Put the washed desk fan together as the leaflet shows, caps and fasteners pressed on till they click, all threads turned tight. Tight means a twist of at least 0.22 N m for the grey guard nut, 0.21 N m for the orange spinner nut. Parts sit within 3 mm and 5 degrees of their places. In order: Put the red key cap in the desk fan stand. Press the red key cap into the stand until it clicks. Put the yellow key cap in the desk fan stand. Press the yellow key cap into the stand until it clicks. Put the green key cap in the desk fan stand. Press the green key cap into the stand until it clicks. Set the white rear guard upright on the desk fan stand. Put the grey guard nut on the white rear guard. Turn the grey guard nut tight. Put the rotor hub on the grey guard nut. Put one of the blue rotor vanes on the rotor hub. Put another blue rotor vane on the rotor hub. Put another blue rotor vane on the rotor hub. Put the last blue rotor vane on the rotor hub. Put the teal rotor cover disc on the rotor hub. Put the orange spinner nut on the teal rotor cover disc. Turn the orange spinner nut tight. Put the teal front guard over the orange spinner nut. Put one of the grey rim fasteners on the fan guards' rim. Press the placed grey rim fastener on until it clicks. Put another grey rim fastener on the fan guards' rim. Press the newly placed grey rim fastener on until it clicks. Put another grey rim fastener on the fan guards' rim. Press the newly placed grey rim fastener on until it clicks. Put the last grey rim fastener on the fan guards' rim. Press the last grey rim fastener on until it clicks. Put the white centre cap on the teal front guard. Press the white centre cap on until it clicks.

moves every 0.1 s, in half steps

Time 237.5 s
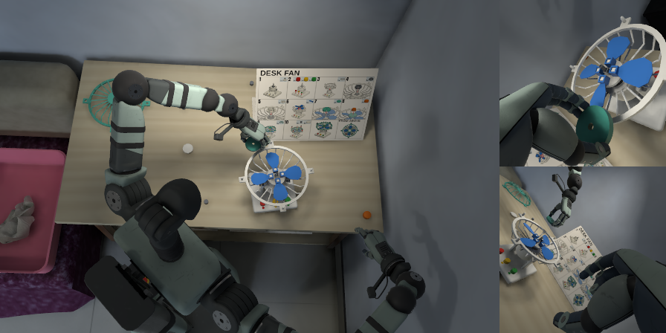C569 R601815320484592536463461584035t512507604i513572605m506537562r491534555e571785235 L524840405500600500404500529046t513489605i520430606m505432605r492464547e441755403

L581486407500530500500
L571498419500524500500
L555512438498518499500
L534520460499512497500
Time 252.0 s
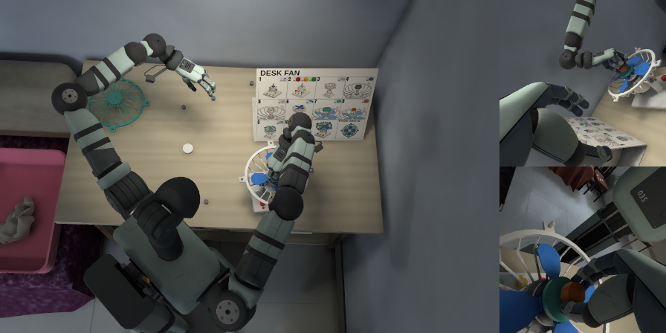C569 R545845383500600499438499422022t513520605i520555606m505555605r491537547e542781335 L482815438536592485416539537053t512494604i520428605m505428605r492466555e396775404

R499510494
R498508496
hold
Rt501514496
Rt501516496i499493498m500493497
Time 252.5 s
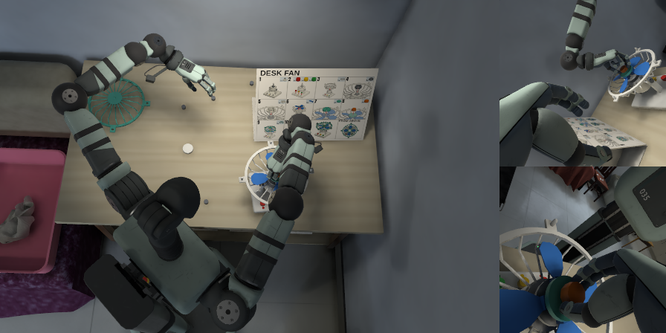C569 R545846383500600499438499422022t513520605i520555605m505555605r491537547e542782335 L482815438536592485416539537053t512494604i520428605m505428605r492466555e396775404

R499500497502504501500t502520494i499491497m500491496
R498500496502524501500t502522493i499490497
R498500496500550500500m499490496
R498500496500580500500
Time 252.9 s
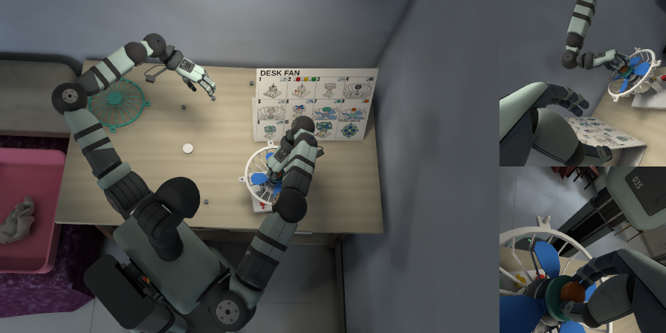C569 R545846383500600499425499434021t513520604i520554605m505555605r491537547e545780333 L482815438536592485416539537053t512494604i520428605m505428605r492466555e396775404

R498500496500602500500
R498500496500612500500i498490497
R498500496501614498500
R497500498501614498500
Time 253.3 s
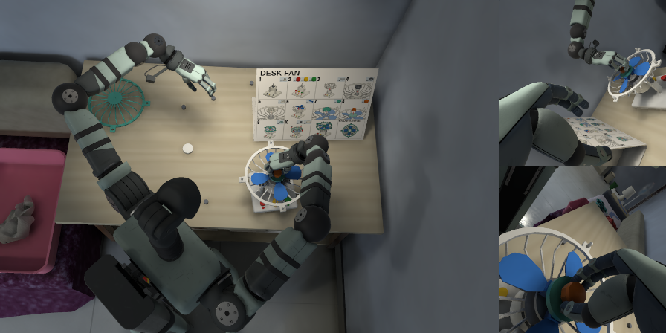C569 R545846383499600500400499506021t513520604i520554605m504554605r491537547e558772318 L482815438536592485416539537053t512494604i520428605m505428605r492466555e396775404

R498500499500612500500
R498500499500612500500e540486424
R499500497500614500500
R499500497501614498500
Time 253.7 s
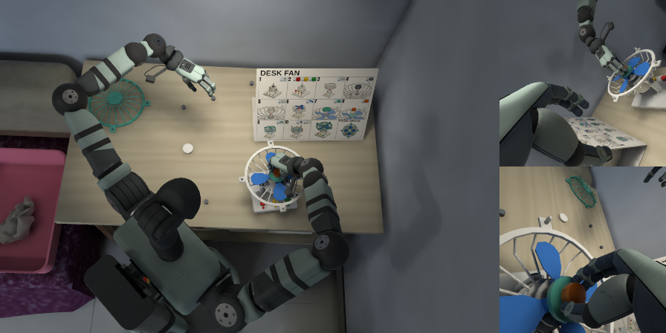C569 R545846384499600500437499577021t512520604i520554605m504554605r491537547e566767302 L482815438536592485416539537053t512494604i520428605m505428605r492466555e396775404

R499500497499614497500
R500500496498614499500
R500502496500614500500e455468538
R503502495501614498500
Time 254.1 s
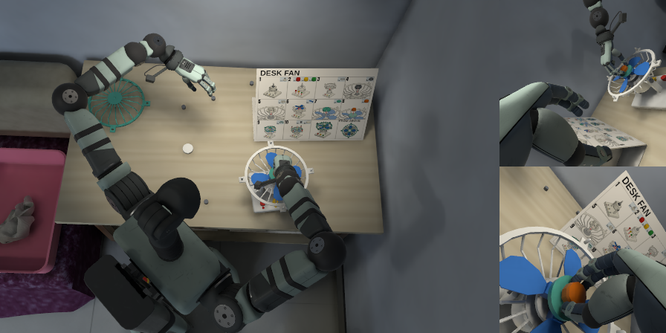C569 R545846384499600500514500599021t512521604i520554605m504555605r491537547e561760302 L482815438536592485416539537053t512494604i520428605m505428605r492466555e396775404

R503500495499610497500t503517496i499493498m500492497
R503500495499596497500t500506499i500497499m500497499
R501500494499576497500t499500500i500499500m500501500
R501500494499544497500t499499500i499500500
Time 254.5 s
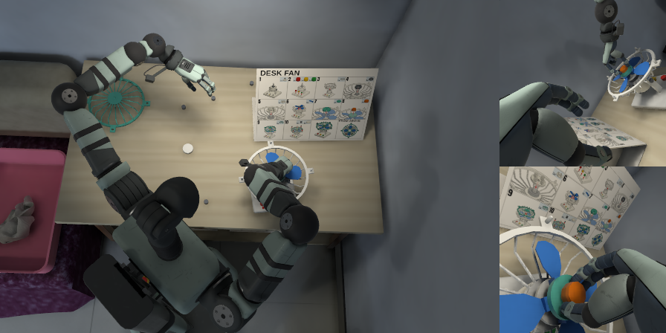C569 R545846384500600501574499567023t512520604i520555605m504556605r491537547e545757317 L482815438536592485416539537053t512494604i520428605m505428605r492466555e396775404

Ri499500500
R502500497500502500500t500499500i500501500m500501500
Rt500497500i500502500m500503500
R500500496t500494500i500508500m500507500r500499502
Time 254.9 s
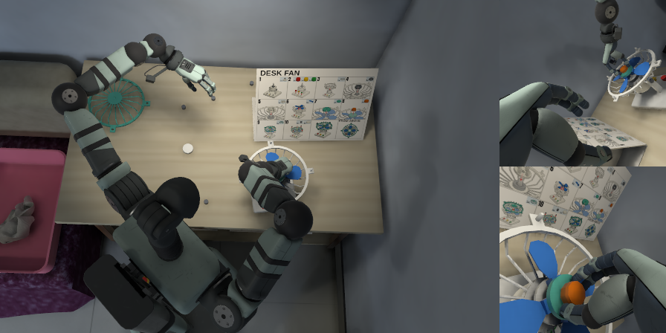C569 R545846384500600501578499562026t512518605i520557606m504557605r491537547e543757318 L482815438536592485416539537053t512494604i520428605m505428605r492466555e396775404

Rt501494500i500510499r500498505
Rt501497500i500507499m501504500r500498506
Rt501500500i500502500m501502500r500498505
R498496499501480498500i500499500r500499504
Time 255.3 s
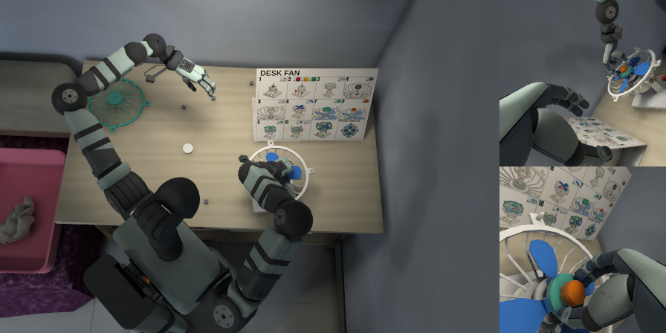C569 R545846384501600501578499562039t512513605i520566605m505564605r492534552e543757318 L482815438536592485416539537053t512494604i520428605m505428605r492466555e396775404

R497494498502454497500e542502467
R498496496503426499500r500500502
R499500494502406501500
R500500496501396503500
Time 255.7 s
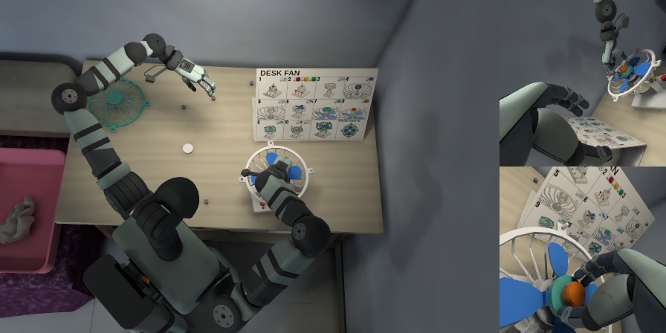C569 R545846384501600502540497592038t512514605i520565605m505565605r492533555e556758307 L482815438536592485416539537053t512494604i520428605m505428605r492466555e396775404

R499498497501390503500
R498496499501388503500
R498496499502386501500
R500498500502386501500
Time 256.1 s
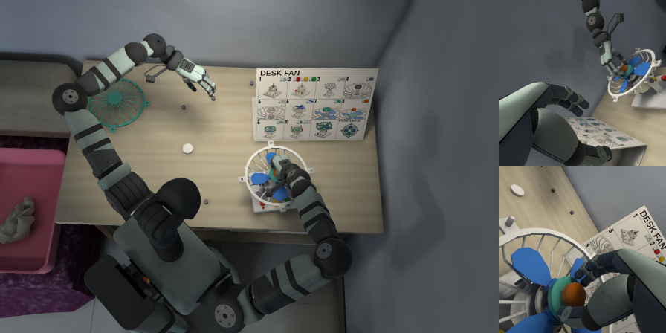C569 R545846384499600502462498592038t513514605i520565605m505565605r492534555e567765298 L482815438536592485416539537053t512494604i520428605m505428605r492466555e396775404

R501500498501388503500
R501500498501388503500
R500498496501388503500
R500498496499388502500
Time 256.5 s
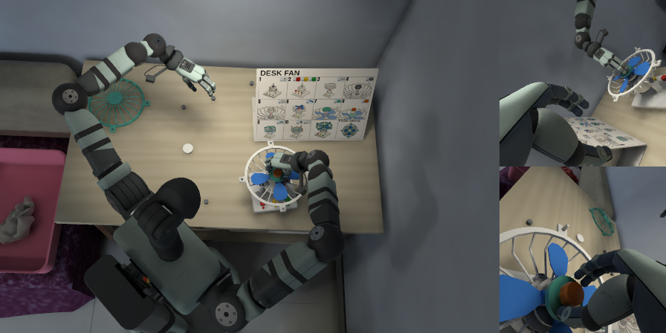C569 R545846384497600501406497535038t513514605i520565605m505565605r492534555e563771311 L482815438536592485416539537053t512494604i520428605m505428605r492466555e396775404

R499498497499388502500
R498500496499388502500
R499500494500390500500t500501500m500499500
R500498496500402500500t500504500i500496500m500496500
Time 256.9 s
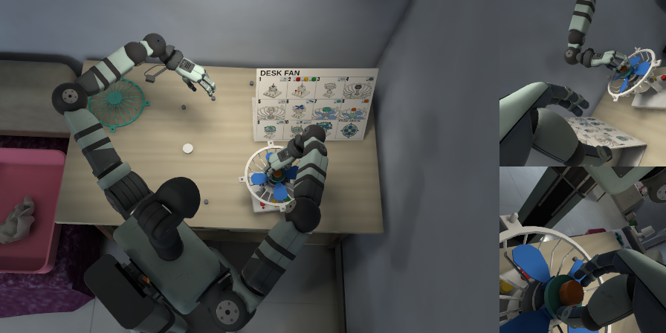C569 R545846384497600499411497455038t513514605i520565605m505564605r492534555e550779329 L482815438536592485416539537053t512494604i520428605m505428605r492466555e396775403

R500498496500420500500t500505500m500495500
R500498496500452500500t500505500i500496500m500495500
Rt500505500i500496500m500495500
R500500493500510500500t500504500i500496500m500495500
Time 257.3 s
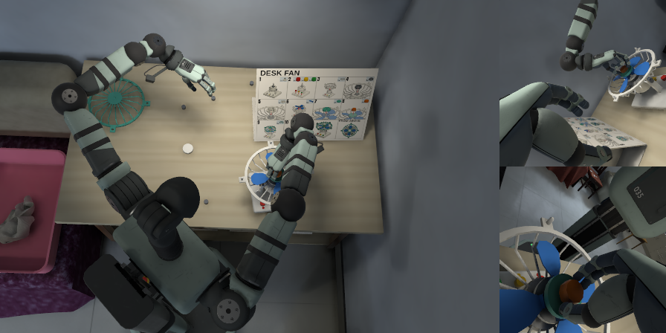C569 R545846384498600498435497424027t513519605i520560605m505559605r492534555e544785335 L482815438536592485416539537053t512494604i520428605m505428605r492466555e396775403

R500500493500532500500t500504500i500496500m500495500
R500500496500562500500t501506499i500499500m500498499
R500500496500592500500t502515496i499496499m500495497r500500498
R500498496500608500500t503520494i499493498m500492496
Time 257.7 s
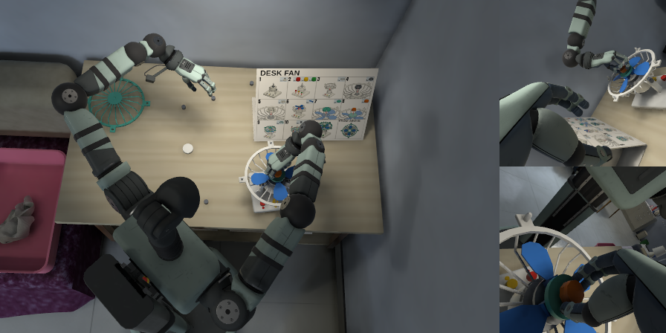C569 R545846384497600499409497458024t512521605i520558605m505557605r492534555e551779328 L482815438536592485416539537053t512494604i520428605m505428605r492466555e396775403

R499498494500614500500t503521493i499492497r500500497
R496498495500614500500i499492498m499491497e563464410
R496496495501614498500t504520494r500500498
R496496495499614497500r500500498
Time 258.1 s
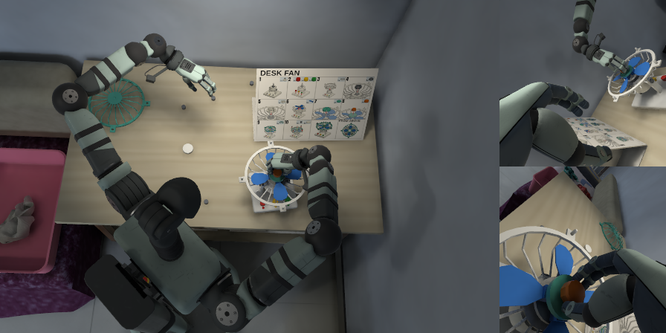C569 R545846384497600501408497539022t511522604i520557605m505556605r492534552e564771310 L482815438536592485416539537053t512494604i520428605m505428605r492466555e396775403

R495498497500614500500r500500498e531484427
R495498497500614500500
R495498497501614498500t505520493r500500498
R495498497501614498500e479470504
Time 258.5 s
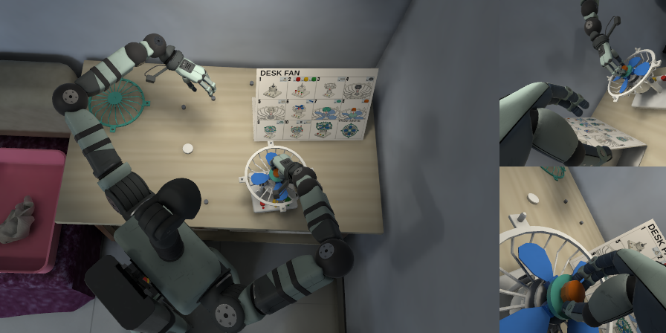C569 R545846384499600502467497594022t511522604i520557605m504556605r492534550e567766298 L482815438536592485416539537053t512494604i520428605m505428605r492466555e396775403

R494498499501614498500
R496498500501612498500r500501498
R496498500501610498500t504518494
R497496501501598498500t502509498i499496499m500496499r500501500
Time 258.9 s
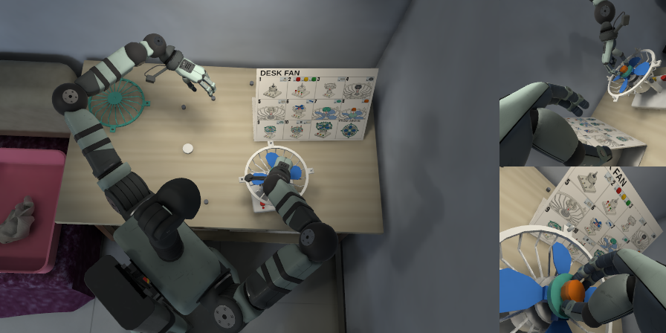C569 R545846383501600503546497589022t512522604i520557605m504556605r492534548e554758309 L482815438536592485416539537053t512494604i520428605m505428605r492466555e396775404

R497496501501584498500t499500500i500499500m500500501r500499501e422498574
R497496501501556498500t500499500i500501500m500501500
R498496499500526500500
R499498497t501500500i500502500m500501499
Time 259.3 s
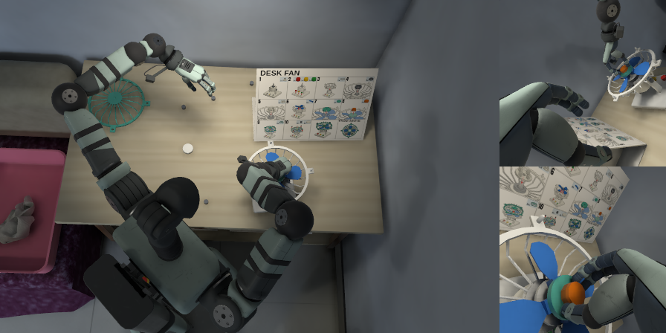C569 R545846384502600502578497562026t511519604i520558605m504558605r492534549e543757318 L482815438536592485416539537053t512494604i520428605m505428605r492466555e396775404

Rt501500500i500502500m500501500
Rt501496500i500505500m500505500r500500501
Rt501494500i500505500m500506500r500500504
Rt501495500m501505500r500500504
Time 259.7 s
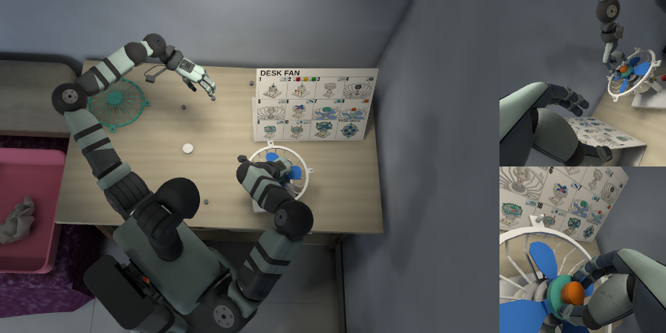C569 R545846384502600502578497562034t512516604i520563605m504562605r492533550e543757319 L482815438536592485416539537053t512494604i520428605m505428605r492466555e396775404

Rt501498500r500500504
R499498497500482500500r500500503
R499498497500456500500
R500500496500430500500
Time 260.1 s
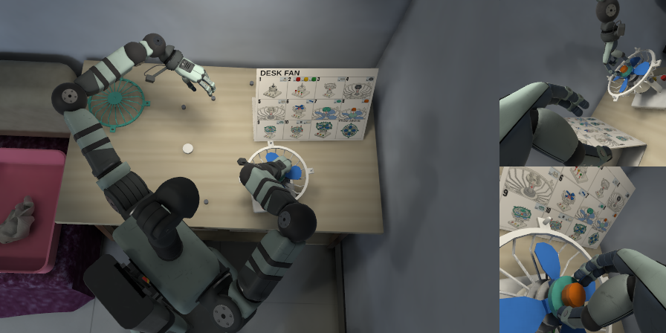C569 R544846384502600502568497573038t513514604i520564605m505565605r492533554e547757315 L482815438536592485416539537053t512494604i520428605m505428605r492466555e396775404

R501500494500408500500r500500501
R500500496501396503500
R499498497501390503500
R498498499502388501500e561548455
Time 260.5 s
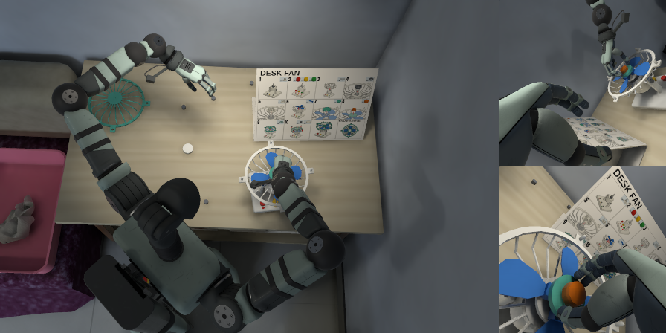C569 R545846384500600503504497600038t513514604i520564605m505565605r492533555e563762300 L482815438536592485416539537053t512494604i520428605m505428605r492466555e396775404

R498498499502386501500
R499498497501386503500
R501498498501388503500
R501498498501388503500
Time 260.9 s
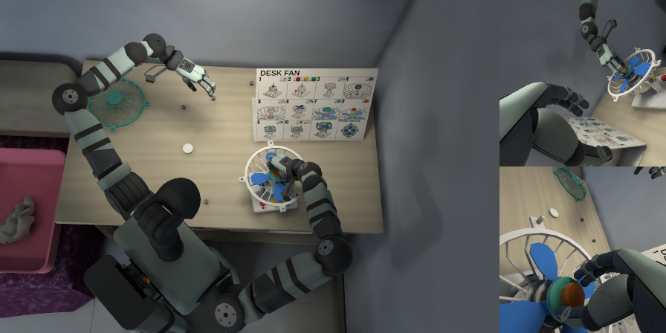C569 R545846384498600502429497571038t513514604i520564605m505565605r492533555e567769302 L482815438536592485416539537053t512494604i520428605m505428605r492466555e396775404

R499500497501388503500
R500500496500388500500
R500498496500388500500
R498498496499390502500
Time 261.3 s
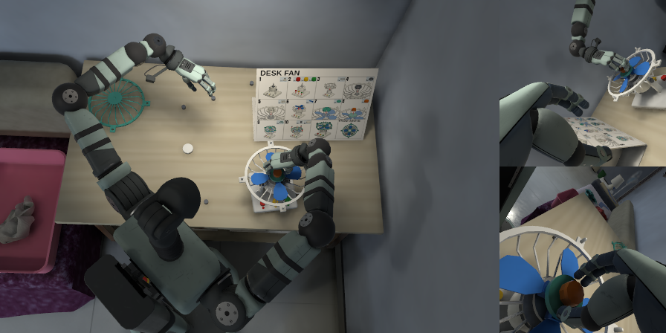C569 R545846384497600501400497496038t513514604i520564605m505565605r492533555e558774320 L482815438536592485416539537053t512494604i520428605m505428605r492466555e396775404

R499500494499390502500
R500498496500400500500t500504500i500497500m500496500
R500498496500418500500t500505500i500496500m500495500
R499498494500448500500t500505500i500495500m500495500
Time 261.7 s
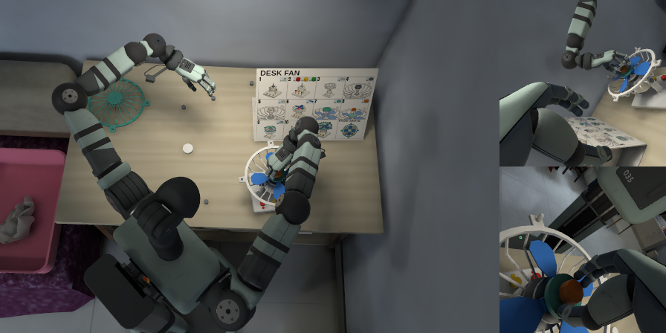C569 R545846384497600499423497436035t513516604i520563605m505563605r492533555e545783334 L482815438536592485416539537053t512494604i520428605m505428605r492466555e396775403

Rt500504500i500496500m500495500
R500500496498508499500t500504500i500496500m500495500
R500500496498530499500t500501500i500496500m500495500
R500500496500558500500i499500500m500499500
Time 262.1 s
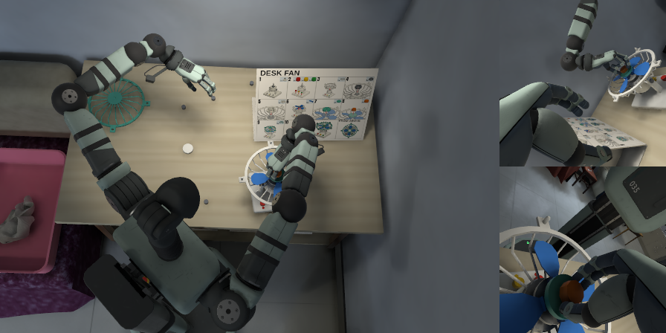C569 R545846384497600497428496431025t513519605i520558605m505557606r492533555e545784334 L482815438536592485416539537053t512494604i520428605m505428605r492466555e396775403

R500500496500588500500t501509498i499497499m500496498r500501499
R500498496501608498500t502517495i499493498m500493497r500500498
R499496494501614498500t502521493i499490497m500491496r500500497
R497496493501614498500e567464407
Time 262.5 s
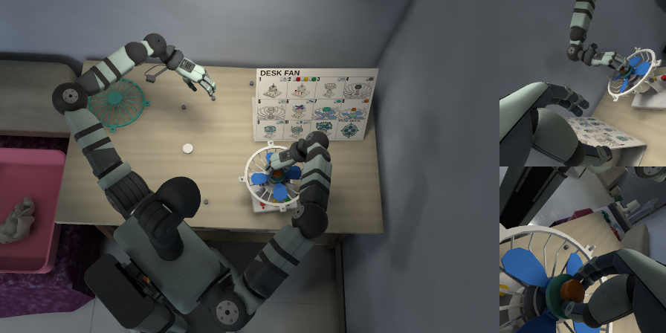C569 R545846384497600499401497486022t512522604i520557605m505555605r492534554e557774320 L482815438536592485416539537053t512494604i520428605m505428605r492466555e396775403

R496494495500614500500t504520494i499490498m499491497r500500498
R496494495501614498500t505520494i499491498r500500498
R496494495501614498500t506520494r500500498
R493494496501614498500r500500498
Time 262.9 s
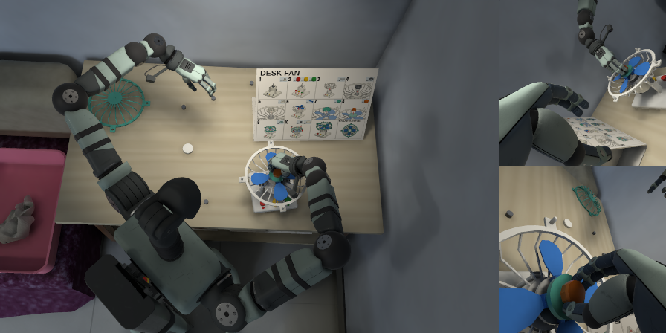C569 R545846384498600502430497571021t510522604i520556605m505555605r492534551e568769302 L482815438536592485416539537053t512494604i520428605m505428605r492466555e395775403

R495496497501614498500
R495496497503612499500r500501498e482472498
R495496497503610499500
R495496497501610498500
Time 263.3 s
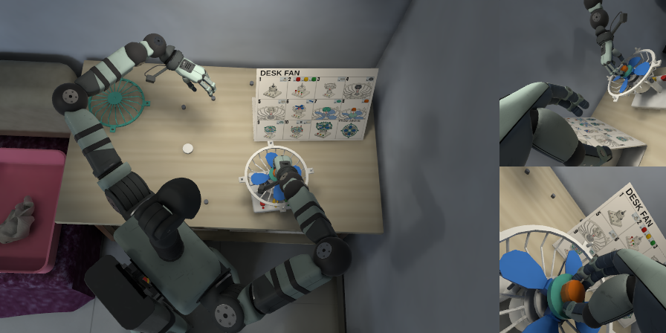C569 R545846384500600503504497600021t511522604i520556605m505555605r492534549e564763300 L482815438536592485416539537053t512494604i520428605m505428605r492466555e396775404

R496496500501610498500e416466582
R496496500501602498500t503511497i499495498m500495498
R496494500501586498500t500501500i500499500m500499500
R497494501501562498500t500499500i500501500m500501500
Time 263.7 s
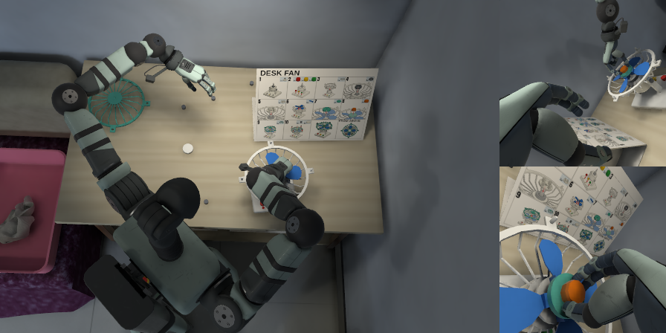C569 R545846383502600502569497573022t510521604i520557605m505555605r492535548e548758316 L482815438536592485416539537053t512494604i520428605m505428605r492466555e396775404

R497494501501532498500
Rt501500500i500501500m500500499
Rt501500500i500501500m500500499
R499498497t501497499i500504500m500503499
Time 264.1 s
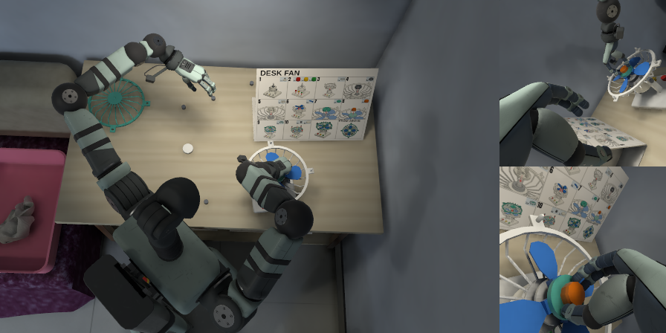C569 R545846384503600502578496562026t510519604i520558605m505558605r492535548e543758319 L482815438536592485416539537053t512494604i520428605m505428605r492466555e396775404

Rt502494500i500507500m500508500r500499503
Rt503494500i500505500m500508500r500499505
Rt502497500m500504500
R500500496500484500500t501500500r500500504
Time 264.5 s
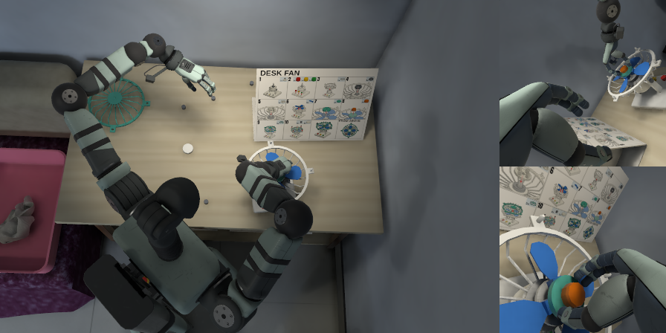C569 R544846384503600502578496562039t512513604i520564605m505565605r492533553e543758319 L482815438536592485416539537053t512494604i520428605m505428605r492466555e396775404

R500500496502460501500
R500500496501434503500
R500500496499410502500r500500501e588520425
R500498496499396502500
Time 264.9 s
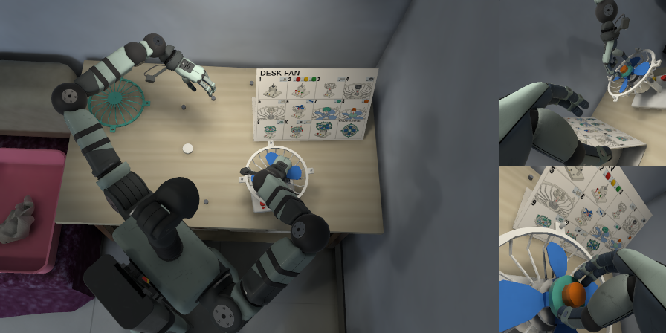C569 R544846384502600502544497590038t513514604i520564605m505565605r492534555e555759308 L482815438536592485416539537053t512494604i520428605m505428605r492466555e396775404

R500498496501390503500
R499498497501388503500m501500500
R498500499501388503500
R498498499501386503500
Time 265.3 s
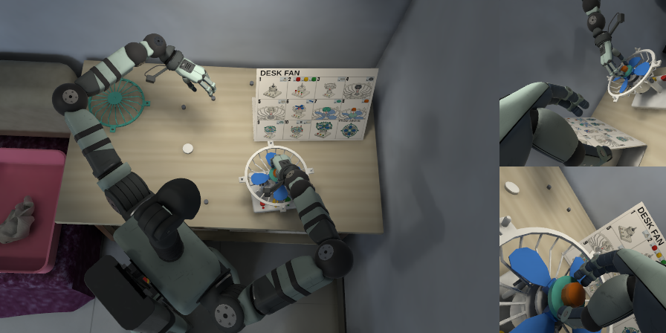C569 R545846384499600502466498594038t513514604i520564605m505565605r492534555e568766298 L482815438536592485416539537053t512494604i520428605m505428605r492466555e396775404

R499498497501386503500
R501500498502388501500
R501500498502388501500
R500498496501388503500
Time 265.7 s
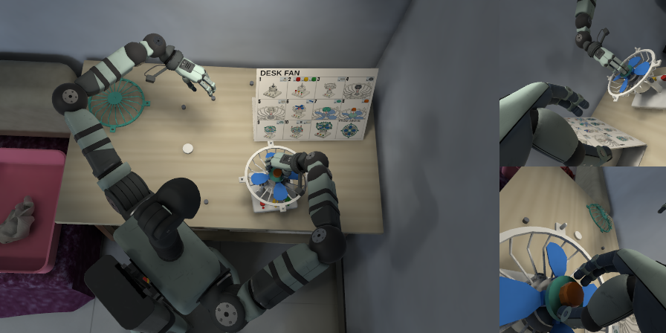C569 R545846384497600502408497539038t513514604i520564605m506565605r492534555e564771310 L482815438536592485416539537053t512494604i520428605m505428605r492466555e396775404

R499498494499388502500
R499500494499390502500
R499500497500390500500
R500498496500398500500t500503500i500497500m500497500
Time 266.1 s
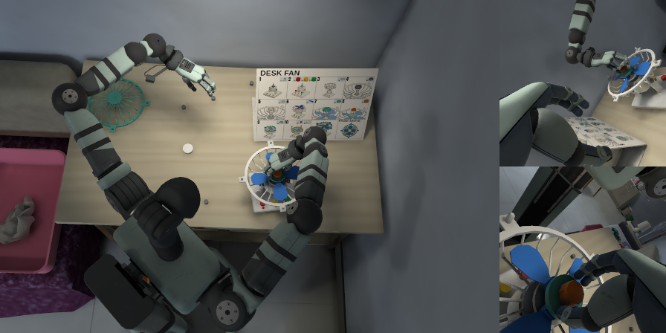C569 R545846384497600499409497459038t513514604i520564605m506565605r492534555e551779328 L482815438536592485416539537053t512494604i520428605m505428605r492466555e396775403

R499498494498416499500t500505500i500495500m500496500
R499498494498444499500m500496500e460528534
Rt500504500i500495500m500496500
R500498496500506500500t500503500i500495500m500496500
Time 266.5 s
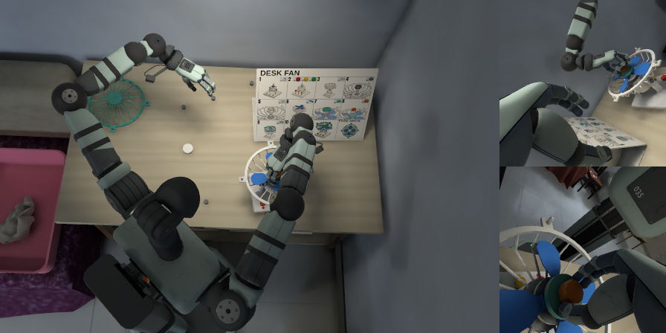C569 R544846384498600497435497424028t513519604i520559605m506560605r492534555e543784335 L482815438536592485416539537053t512494604i520428605m505428605r492466555e396775403

R500500496500528500500t500503500i500495500m500496500
R500500496500554500500t500498500i500501500m500496500
R500500496500586500500m500496500
R500498496501606498500t501500500i499499500m499500500
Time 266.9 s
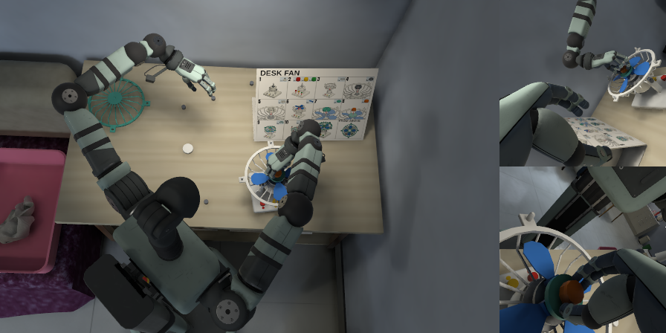C569 R545846384497600498411496454027t512518604i520558605m506556605r492534555e550780329 L482815438536592485416539537053t512494604i520428605m505428605r492466555e396775404

R499496494501614498500t501509499i499494499m499498499r500500499
R499496494501614498500t501517496i499490497m499494497r500500498
R498498496500614500500t502522494i499489497m500491497r500500497e565480406
R497496498500614500500m500491497
